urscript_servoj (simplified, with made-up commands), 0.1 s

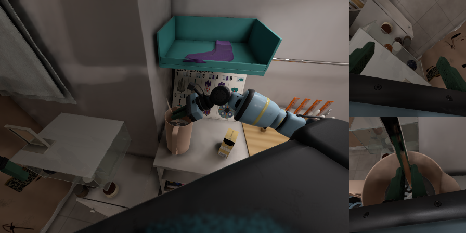R joints 48 55 -45 107 93 -49 142, 485 -185 221, 36 74 -57, 92 -40 5, 12. L joints 83 70 -66 119 -90 101 -131, 368 348 280, 0 0 -100, 0 100 0, 110. Torso joints 515. Base. Camera 91 -30 642, 65 -26 -71, -37 -93 0
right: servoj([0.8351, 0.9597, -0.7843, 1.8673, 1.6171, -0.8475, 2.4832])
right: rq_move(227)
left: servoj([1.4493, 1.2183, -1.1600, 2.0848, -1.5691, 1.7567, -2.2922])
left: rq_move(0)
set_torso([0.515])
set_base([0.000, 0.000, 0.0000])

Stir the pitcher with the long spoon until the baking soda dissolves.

right: servoj([0.8123, 0.9504, -0.7630, 1.8793, 1.6681, -0.8212, 2.4859])
right: rq_move(254)
set_base([0.000, 0.000, -0.0001])
